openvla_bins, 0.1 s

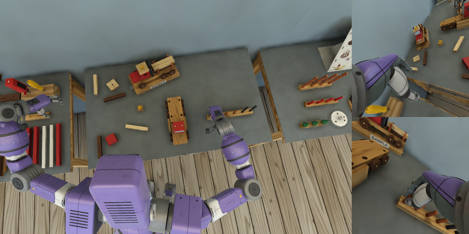R 204 -9 1156, -1 19 98, -15 -97 18, 4, tips 16 37 124, 24 56 126, 6 55 125, -10 40 65. L -608 -40 987, 0 25 97, -60 78 -19, 67, tips 15 -6 125, 24 -88 126, 6 -88 125, -10 -40 66. Base. Camera 1181, 0 -25 -97

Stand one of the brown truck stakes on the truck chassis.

128 126 122 128 128 128 0 128 128 128 128 127 128 128 128 128 128 128 127 128 128 128 128 128 128 180 128 128 128 128 128 128 128 128 128 128 128 128 128 128 128
